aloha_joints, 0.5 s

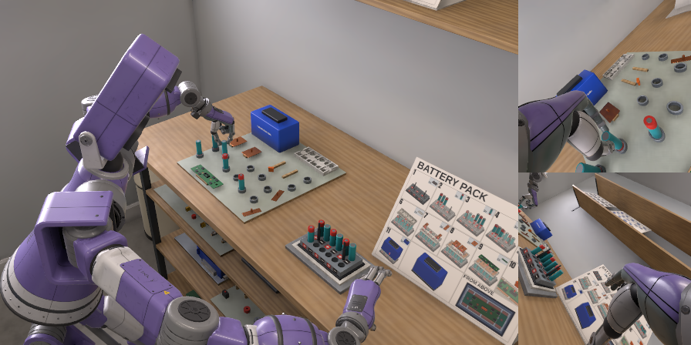R joints 111 54 -110 63 18 47 50, 657 -246 151, 56 48 -67, 21 71 68, 96, tips 15 -12 123, 21 106 124, 4 106 125, -13 107 122. L joints 142 116 -116 100 79 -53 -1, 343 586 78, -1 0 -100, -98 -22 1, 7, tips 15 -30 124, 16 -59 125, 7 -44 68, -10 -41 59. Torso joints 438. Base. Camera 367 -1087 1105, 4 82 -57, 100 -8 -3
[2.470, 2.030, -2.027, 1.748, 1.383, -0.929, -0.022, 0.07, 0.015, -0.030, 0.124, 0.016, -0.059, 0.125, 0.007, -0.044, 0.068, -0.010, -0.041, 0.059, 1.939, 0.945, -1.913, 1.103, 0.321, 0.822, 0.879, 1.00, 0.015, -0.012, 0.123, 0.021, 0.106, 0.124, 0.004, 0.106, 0.125, -0.013, 0.107, 0.122, 0.438, 0.000, 0.000, 0.000]

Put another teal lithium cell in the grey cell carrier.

[2.471, 2.031, -1.984, 1.768, 1.382, -0.974, -0.010, 0.00, 0.016, -0.037, 0.122, 0.017, -0.052, 0.123, 0.007, -0.044, 0.065, -0.010, -0.041, 0.058, 1.938, 0.945, -1.912, 1.103, 0.321, 0.823, 0.879, 1.00, 0.015, -0.012, 0.123, 0.021, 0.106, 0.124, 0.004, 0.106, 0.125, -0.013, 0.107, 0.122, 0.438, 0.000, 0.000, 0.000]
